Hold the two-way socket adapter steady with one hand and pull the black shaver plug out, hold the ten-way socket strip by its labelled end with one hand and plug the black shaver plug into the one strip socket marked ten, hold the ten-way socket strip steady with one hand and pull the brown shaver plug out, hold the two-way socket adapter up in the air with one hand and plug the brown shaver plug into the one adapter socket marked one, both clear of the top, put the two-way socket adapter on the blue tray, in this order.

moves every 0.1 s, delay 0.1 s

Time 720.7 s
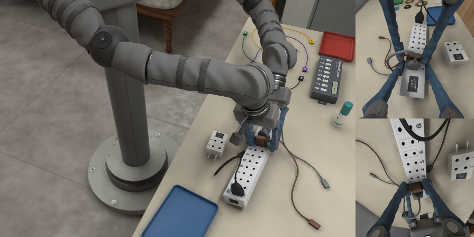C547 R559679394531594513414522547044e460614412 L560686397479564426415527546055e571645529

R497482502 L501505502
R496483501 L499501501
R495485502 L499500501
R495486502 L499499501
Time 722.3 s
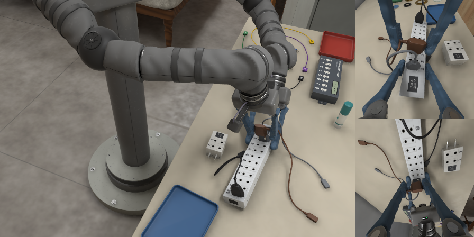C547 R558669395531594513414522547044e457611408 L560687397479565427415525547055e571645529

R499469500 L502503499506500512500
R500464500 L502503498507500513500
R500463500 L502503499507500514500
R500469500 L502503499506499511500
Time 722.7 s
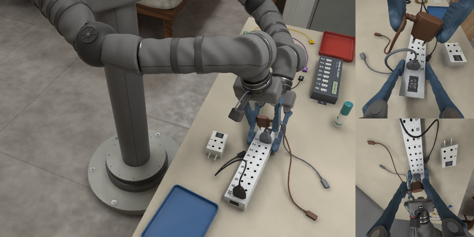C547 R557658395531594513414522547044e456606405 L561688397469567432413509548055e572643524

R500477500 L501502499504499509500
R500487501
hold
L501500500500500501500
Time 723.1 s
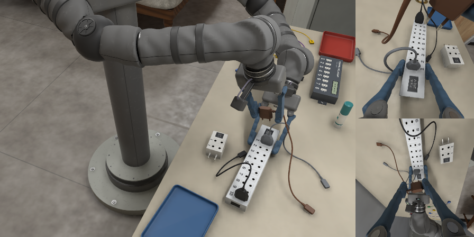C547 R557652395531594513414522547044e456602404 L561689397465567435412500548055e572642522

R500499500
hold
L500500500500500500500
hold
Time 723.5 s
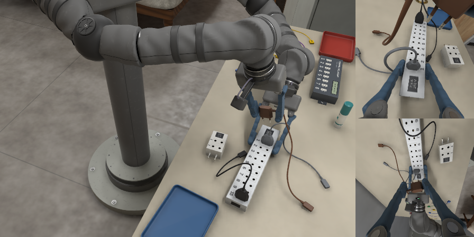C547 R557652395531594513414522547044e456602404 L561689397464567435412500548055e572642522

hold
hold
hold
hold
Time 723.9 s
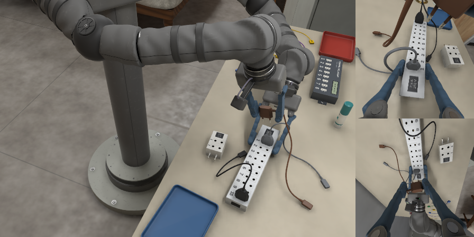C547 R557652395531594513414522547044e457602404 L561689397465567435412500548055e572642522

hold
hold
hold
hold
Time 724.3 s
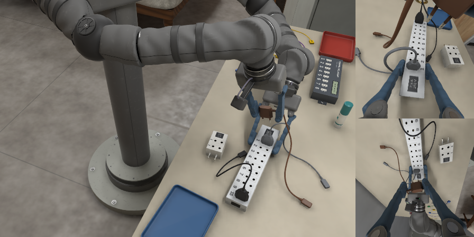C547 R557652395531594513414522547044e457602404 L561689397465567435412500548055e572642522

hold
hold
hold
hold
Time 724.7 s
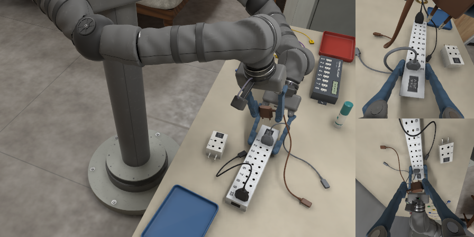C547 R557652395531594513414522547044e457602404 L561689397465567435412500548055e572643522

hold
hold
hold
hold
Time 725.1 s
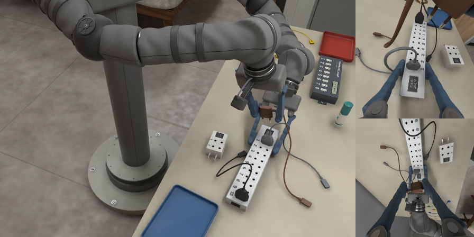C547 R557652395531594513414522547044e457602404 L561689397465567435412500548055e572643522

hold
hold
hold
hold
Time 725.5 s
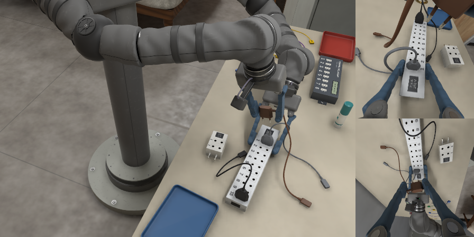C547 R557652395531594513414522547044e457602404 L561689397464567435412500548055e572642522

hold
hold
L500500500500500500517
hold
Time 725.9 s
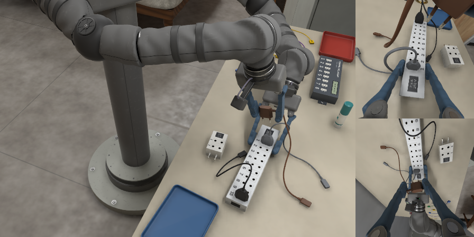C547 R557652395531594513414522547044e457602404 L561689397464567435412500548055e572642522

hold
hold
hold
hold
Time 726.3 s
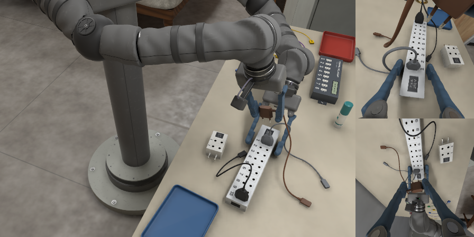C547 R557652395531594513414522547044e457602404 L561689397464567435412500548072e572642522

R499500499 L501499501
R496499494 L502496504
R493497487 L505491509
R487494475 L508484516e507494516
R481492465 L512476523e511490523
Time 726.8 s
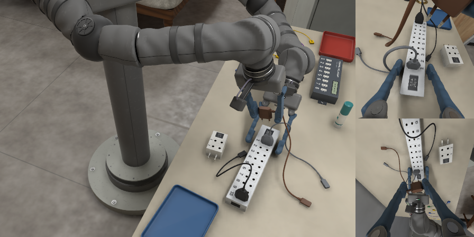C547 R557652394531594513414522547044e456602404 L562688398465567435412500548072e573642523

R475489455 L516469531e514485530
R471488448 L514465535e515482535
R468487445 L499468535498498501500
R465488445500500502500 L480476530496497503500
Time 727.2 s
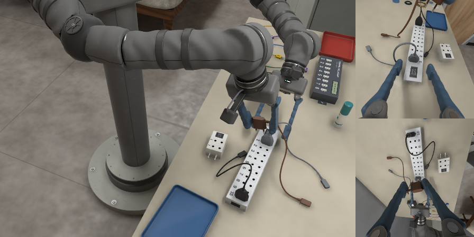C547 R548648379531594513414522547044e450598398 L567678408465567434412501547072e578637535

R460487449501499503500 L460487522494495504500
R454488454502499505500 L448496514492494504500
R448488461504499507500 L442502508492494504500
R442489468505499509500 L439504504492494504500
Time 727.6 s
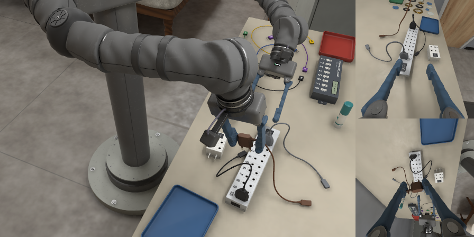C547 R535645363528595515413518546044e445592394 L555673415467561428409501542072e574640546

R438489475506498511500 L442506494492495504500
R437490481507498513500 L447507484493496503500
R441491486507498512500 L459509474496497502500
R448492489507499511500 L472509470498498501500
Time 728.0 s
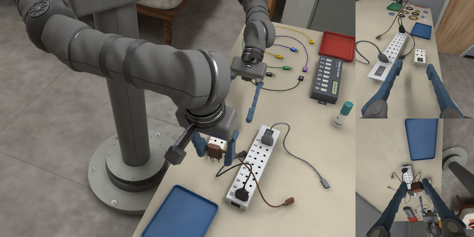C547 R518642355518596520411507546044e440587391 L539675414469555422407500537072e567648547

R460494492505499509500 L483507473
R472496494504499506500 L490505479
R484498498502499504500
hold
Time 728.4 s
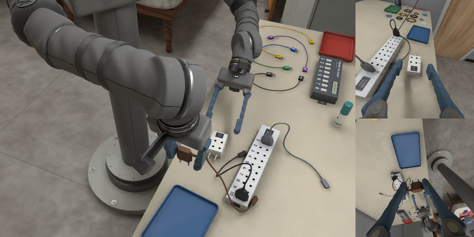C547 R503639352508596527411495544044e436583389 L531678405470553421407500536072e561654538

L500501498
hold
hold
hold
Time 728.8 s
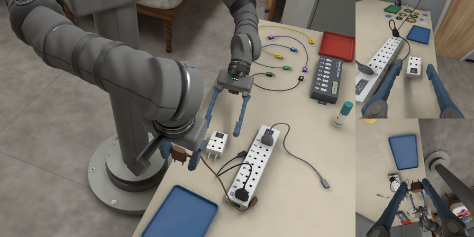C547 R502639352506596528411493544044e435583389 L531678404470553421407500536072e561654537

L500500500
L499504498
L498509496
L497515492
L496518490
L496519489
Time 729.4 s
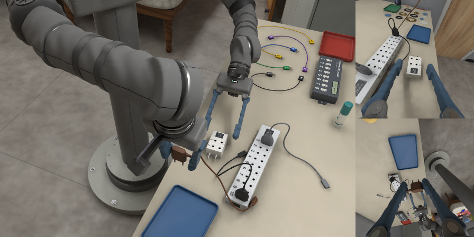C547 R502639352506596527411493544044e435583389 L531680403470553421407500536072e560655537

R500500499 L496519490
L497517492
L497514493
hold
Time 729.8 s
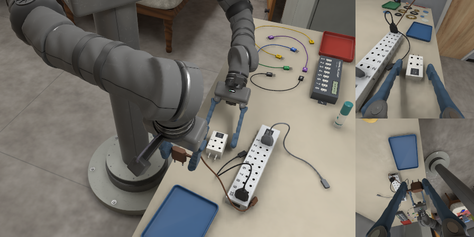C547 R502639352506596528411493544044e436583389 L529686399470553421407500536072e558657534

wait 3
L500500500500500500460
L500500500500500500460
L500500500500500500460
hold
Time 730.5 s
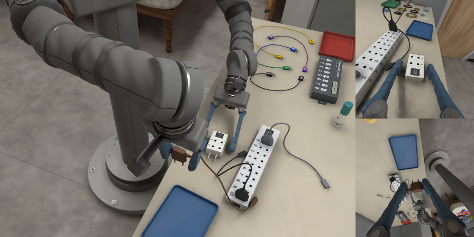C547 R502639352506596527411493544044e436583389 L529688398470553421407500536072e557658533

hold
L500500500500500500460
L500500500500500500490
L500500500500500500490
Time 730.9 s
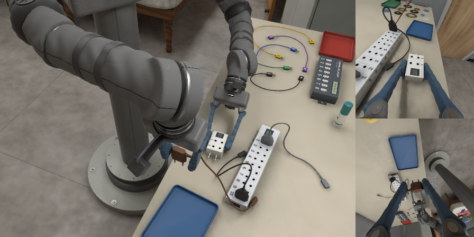C547 R502639352506596527411493544044e436583389 L529688398470553421407500536044e557658533

L500499500500500500490
L499494499
L499486498e500500497
L498472495
L496460493
L493449488500501500500
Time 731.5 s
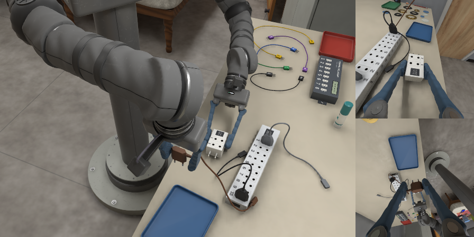C547 R502639352506596527411493544044e436583389 L528683397470553421407500536044e557657531

L489444482
L483449471500502500500
R500500501 L476457461500503500500
R502500503 L471471452500504500500
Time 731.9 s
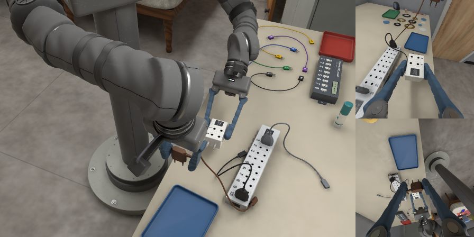C547 R502639352506596527411493544044e436583389 L525667391469553421407500537044e560654519

R504501505 L468482446500504500500
R507502509 L466491443500504500500
R509505512 L465494443500504500500
R509509512 L468496447499503500500
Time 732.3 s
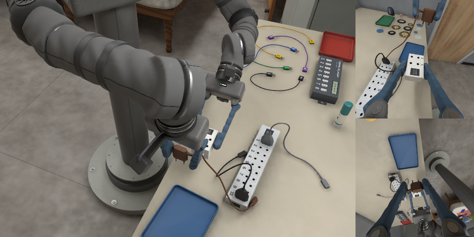C547 R504640353506596527411493544044e435584389 L515661374465553423409500541044e554651499

R507512510 L471497453499503500500
R504513506 L478498464
R502510503 L484498474
R500506501 L491499486500501500500
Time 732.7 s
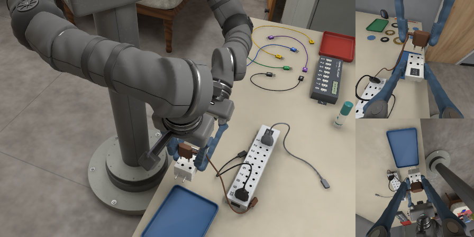C547 R506643356506596527411493544044e435586389 L505660360462553424410500544044e548648487

R500503500 L496500493
hold
R500501500 L500501499500500500500
L500500500
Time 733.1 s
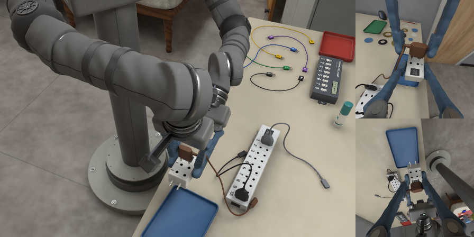C547 R506644356507596527411493544044e435587389 L504660357462553424411500545044e547647485

hold
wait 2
R500505500501500501500
R501510499
R501513500
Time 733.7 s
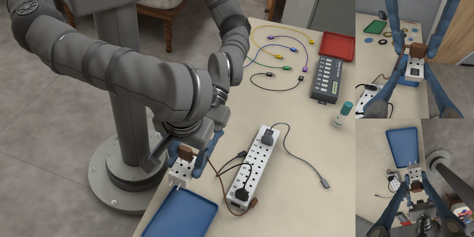C547 R506645356506596528411493544044e435587389 L504660357462553424411500545044e547647485

R501513499
R500512500
R500511500
R500508500
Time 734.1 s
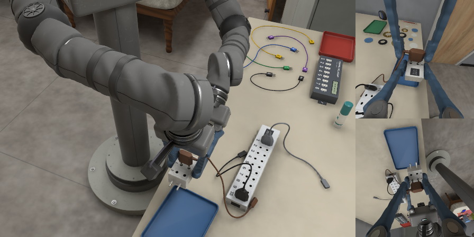C547 R506649356506596528411492544044e437589390 L504660357462553424411500545044e547647485

hold
hold
R500502500
hold
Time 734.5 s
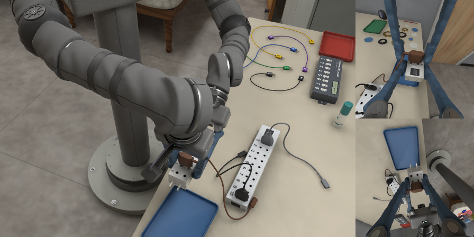C547 R506650356506596528411492544044e437590390 L504660357462553424411500545044e547647485

hold
hold
hold
R500506500500499501500 L500497500e498502500
R500510501 L501495501
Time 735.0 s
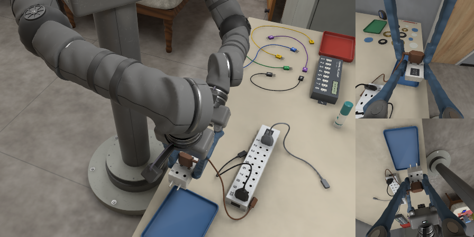C547 R506650356506596528411492544044e437590390 L504660357462553424411500545044e547647485

R500514501501500501500 L501493502
R500516501501500501500 L501492503
R500516500 L500491502
R500518500500500502500 L500489501
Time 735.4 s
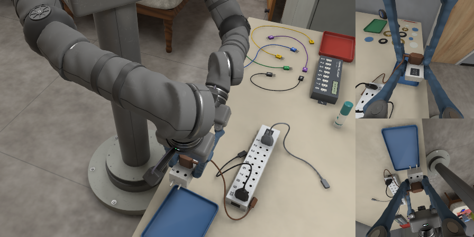C547 R506652357505595530411491544043e439590391 L504660358462554425410500545044e547647485

hold
hold
R499508499 L499492499
R499503499 L499495498
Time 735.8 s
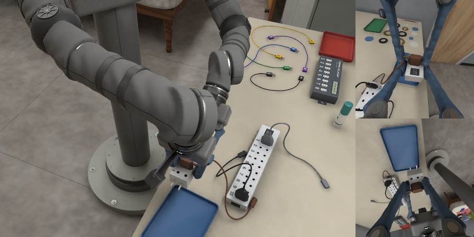C547 R506654357503595531411489544043e441590392 L504660358462554425410500545045e547647485

R500498499 L498497498
R500496499 L499500498
R500497500 L499502499
hold
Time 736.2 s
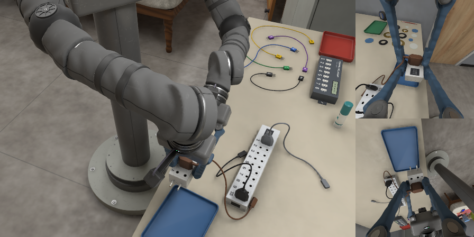C547 R506653356503595530411489544043e441590392 L504659357462553424411500545044e547647485

hold
R501499501500500500533
hold
hold
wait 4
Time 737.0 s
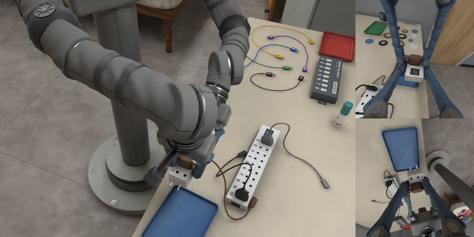C547 R506653356503596529411490544043e441590392 L504658357462552424411500545044e547647485

hold
hold
R499500500
R499499500
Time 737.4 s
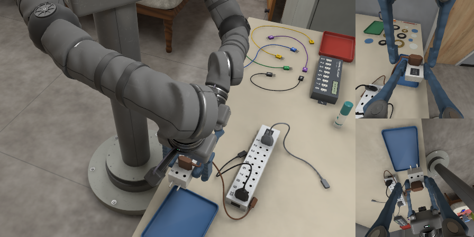C547 R506652356503596529411489544076e441589392 L504659357462553424411500545044e546647485

R499493498
R499485495
R495471491 L500501500
R487461488 L500501499
